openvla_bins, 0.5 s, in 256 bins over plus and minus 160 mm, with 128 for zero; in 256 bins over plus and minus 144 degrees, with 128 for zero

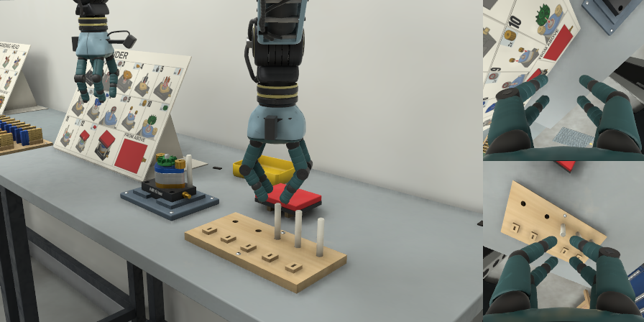R 53 44 788, 1 96 29, 97 7 -25, 17, tips 18 -17 131, 19 17 131, -19 17 131, -19 -17 131. L -314 -149 1137, 1 96 29, -13 29 -95, 44, tips 19 30 131, 19 -30 131, -19 -31 131, -19 30 131. Base. Camera 1258, -1 -96 -29

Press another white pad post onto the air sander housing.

128 149 135 128 128 128 39 128 128 128 128 128 128 128 128 128 128 128 128 128 128 128 128 128 128 100 128 128 128 128 128 128 128 128 128 128 128 128 128 128 128
